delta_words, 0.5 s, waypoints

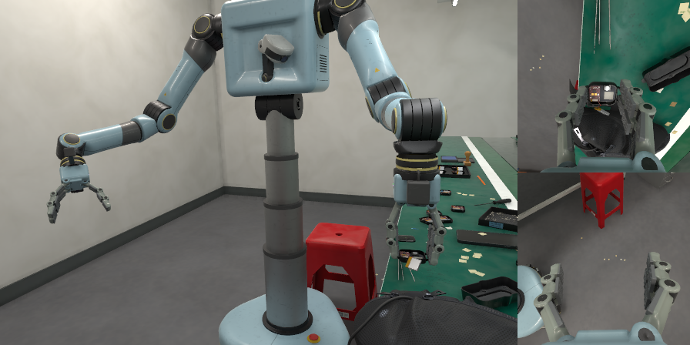R -462 261 850, 36 67 -65, -88 0 -48, 104. L 254 275 569, 0 100 0, 95 0 -31, 45. Camera 354, -1 20 98, 100 5 0

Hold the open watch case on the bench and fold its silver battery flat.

R right 2 up 2 near 2 L left 4 up 8 tipaway 0 close 9
